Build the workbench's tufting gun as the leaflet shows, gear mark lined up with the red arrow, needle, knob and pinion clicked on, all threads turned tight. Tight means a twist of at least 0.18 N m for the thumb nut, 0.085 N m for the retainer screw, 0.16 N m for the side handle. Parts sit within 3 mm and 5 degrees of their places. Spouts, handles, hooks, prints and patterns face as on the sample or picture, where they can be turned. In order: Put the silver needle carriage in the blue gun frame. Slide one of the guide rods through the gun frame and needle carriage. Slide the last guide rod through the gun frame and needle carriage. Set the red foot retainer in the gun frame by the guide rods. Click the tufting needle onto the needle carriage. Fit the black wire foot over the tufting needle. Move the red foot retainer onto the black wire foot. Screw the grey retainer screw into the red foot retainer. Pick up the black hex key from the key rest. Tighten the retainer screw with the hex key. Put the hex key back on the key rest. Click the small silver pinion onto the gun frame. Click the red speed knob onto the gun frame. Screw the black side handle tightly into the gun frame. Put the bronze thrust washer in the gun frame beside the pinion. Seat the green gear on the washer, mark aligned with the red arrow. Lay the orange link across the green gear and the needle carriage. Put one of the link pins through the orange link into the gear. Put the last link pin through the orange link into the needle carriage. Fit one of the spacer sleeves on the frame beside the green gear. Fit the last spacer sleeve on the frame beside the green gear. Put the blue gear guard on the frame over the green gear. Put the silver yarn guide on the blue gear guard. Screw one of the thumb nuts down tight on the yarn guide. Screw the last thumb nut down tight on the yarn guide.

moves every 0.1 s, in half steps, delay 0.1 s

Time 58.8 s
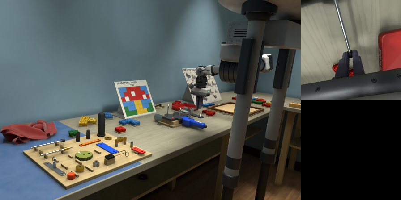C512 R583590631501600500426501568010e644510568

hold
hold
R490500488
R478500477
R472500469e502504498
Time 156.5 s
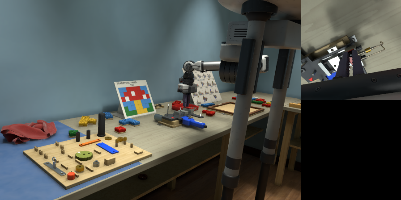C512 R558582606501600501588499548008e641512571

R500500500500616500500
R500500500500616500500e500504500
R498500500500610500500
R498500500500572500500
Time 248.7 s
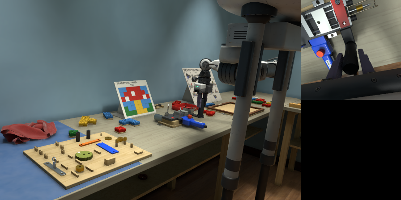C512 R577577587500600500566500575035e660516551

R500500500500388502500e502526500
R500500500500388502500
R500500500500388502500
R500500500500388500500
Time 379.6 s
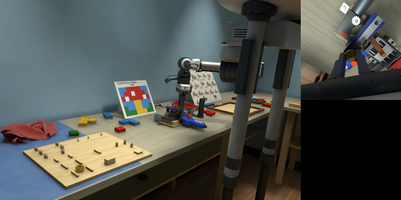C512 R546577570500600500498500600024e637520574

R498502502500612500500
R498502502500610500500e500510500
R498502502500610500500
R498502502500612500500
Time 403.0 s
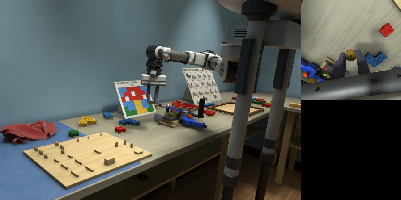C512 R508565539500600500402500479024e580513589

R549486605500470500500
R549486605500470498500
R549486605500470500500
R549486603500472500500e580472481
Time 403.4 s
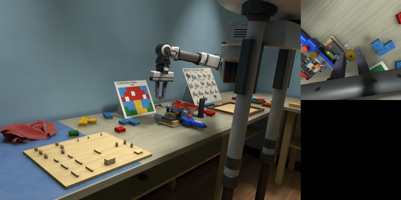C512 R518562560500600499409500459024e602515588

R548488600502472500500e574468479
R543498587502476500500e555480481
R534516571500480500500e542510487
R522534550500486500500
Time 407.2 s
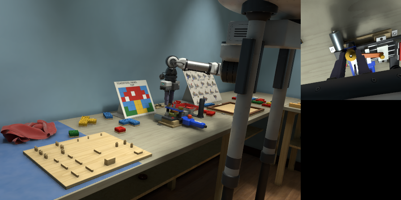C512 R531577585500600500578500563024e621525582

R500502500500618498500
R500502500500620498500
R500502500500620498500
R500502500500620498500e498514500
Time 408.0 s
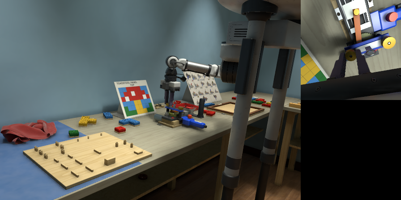C512 R531577585500600500556500417024e621529582

hold
hold
R500500500500492498500
R502500500500454498500e496500501
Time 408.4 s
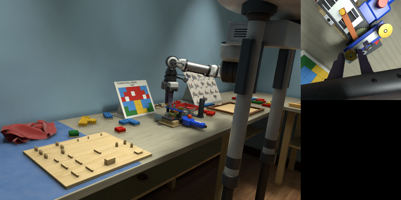C512 R530577585500600500536500407031e621530582

R500500500500414500500
R500500500500390502500
R500498500500386500500
R500498500500384500500
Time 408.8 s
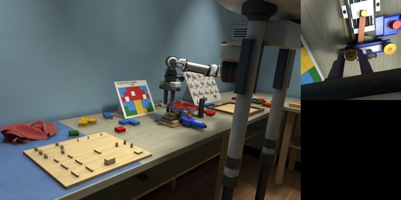C512 R531577585500600500582500443031e621529582

R500500500498384500500
R500502500498384500500
R500500500500384500500e502494500
R500500500500384500500
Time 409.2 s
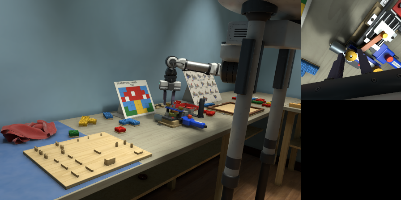C512 R531577585501600500598499521031e621526582

R500500500500386500500
R500500500500386502500
R500500500500384502500e502500498
R500500500500384500500
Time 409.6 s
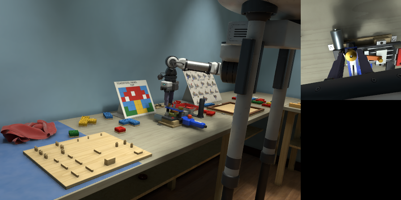C512 R531577585500600500552500585031e621524582

R500500500500384500500
R500500500498384500500
R500500500498384500500
R500500500500386500500
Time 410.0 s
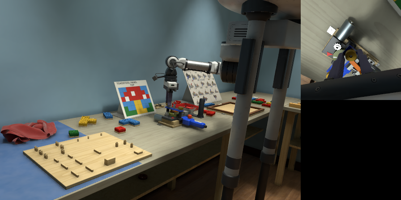C512 R531577585500600500474500596031e621523582

R500500500500386500500e500502500
R500500500500384500500
R500500500498384500500
R500500500498384500500
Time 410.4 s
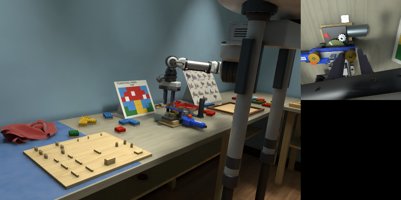C512 R530577585500600500412500547031e621522582

R500500500500384500500
R500500500500384502500
R500500500500386500500
R500500500498386500500e502498500
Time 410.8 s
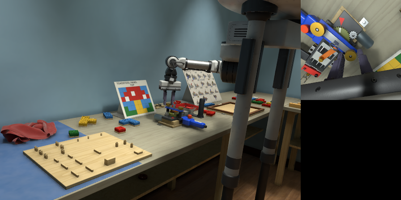C512 R531577585500600500405500468031e621521582

R500500500500384500500
R500500500500384500500
R500500500500392500500
R500500500498430500500
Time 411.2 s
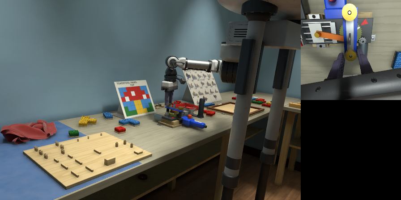C512 R531577585500600500457501410031e621520582

R500500500500472500500
hold
R500500500500500500469
hold
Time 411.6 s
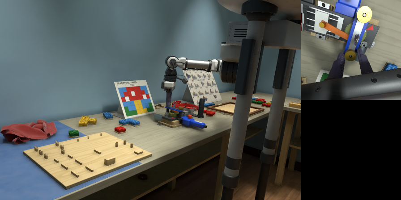C512 R531577584500600500478500403031e621519582

hold
hold
hold
hold
R500500500500546500500e500506500
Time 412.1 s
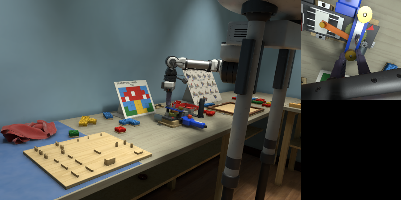C512 R531577585500600500478500403024e621519582

R500500500500594500500
R500500500500618500500e498508500
R500500500500618500500
R500500500500618500500
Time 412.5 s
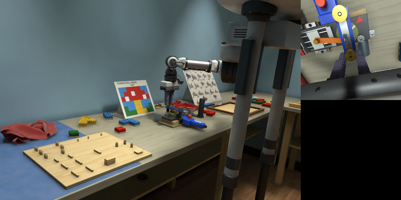C512 R531577585500600500425500434024e621520582

R500500500500620498500e496506501
R500500500500620498500
R500500498500618498500
R500500500502618498500e500508500
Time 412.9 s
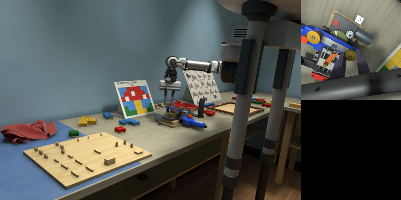C512 R531577585500600500401500511024e621521582

R500500500500620498500
R498500500500620500500
R498500500500618500500
R498500500500618500500
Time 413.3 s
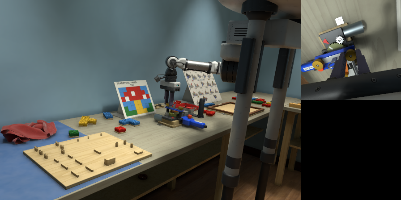C512 R531577585500600500442500581024e621523582

R498500500500620500500e500510500
R498500500500620500500
R498500500500620500500
R498500500502618500500e498508500
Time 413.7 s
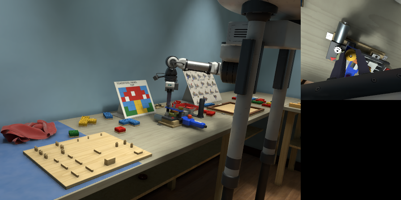C512 R531577585500600500521500598024e621524582

R498500500502618500500
R498500500500618498500
R498500500500620498500e496508501
R500500500502620498500
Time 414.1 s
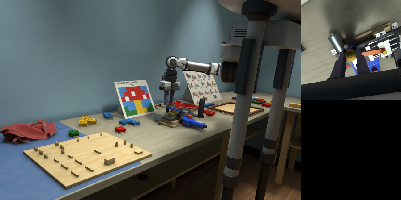C512 R531577584500600500587500550024e621525582

R500500502502620500500
R500500500500618500500e496510499
R500500500500618500500
R500500500500620500500e494518499
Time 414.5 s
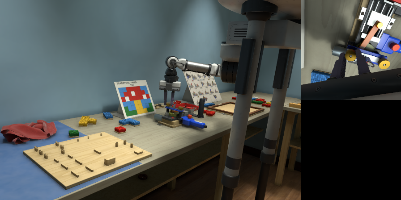C512 R531577584500600500595500469024e621527582

R500500500500612500510
R500500500500572500507
R500500500500530500500
hold
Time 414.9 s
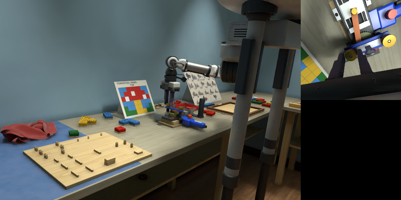C512 R531577584500600500558500419034e621530581

R500500500500492500500
R500500500500452500500
R500500500500410500500
R500500500500386500500
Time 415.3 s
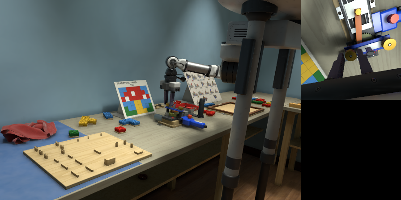C512 R531577584500600500573500432031e621529582

R500500500500382500500
R500500500500382500500
R500500500500382500500e500498500
R500500500500380500500
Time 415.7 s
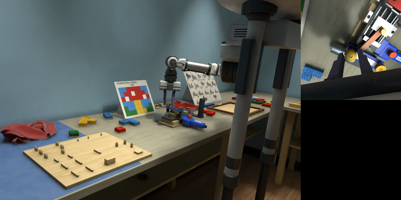C512 R531577585500600500600500508031e621526582

R500500500500380500500
R500500500500382500500
R500500500498382500500
R500500500498380500500
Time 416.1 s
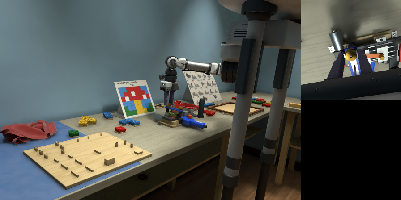C512 R531577585500600501561499579031e621525582

R500500500500380500500
R500500500500382502500e504498499
R500500500500382502500
R500500500498382500500
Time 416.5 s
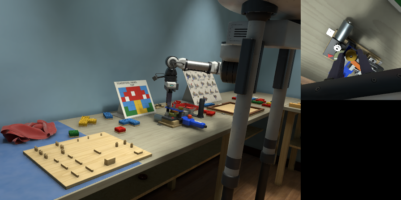C512 R531577584500600500482500598031e621523582

R500500500500380500500
R500500500500380500500
R500500500500382500500e500500500
R500500500500382500500
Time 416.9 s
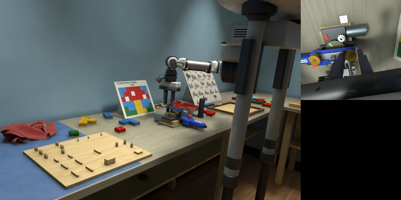C512 R531577585500600500415500552031e621521582

R500500500498382500500
R500500500498380500500
R500500500500380500500
R500500500500380500500
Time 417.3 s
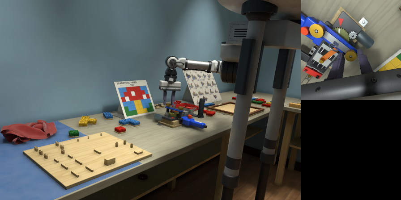C512 R531577584500600500404500471031e621521582

R500500500500382500500
R500500500500382500500e500500500
R500500500500388500500
R500500500500428500500
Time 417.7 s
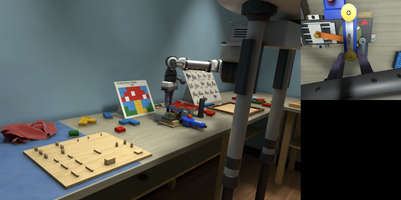C512 R531577584500600500457501410031e621519582

R500500500500470500500
R500500500
R500500500500500500469
hold
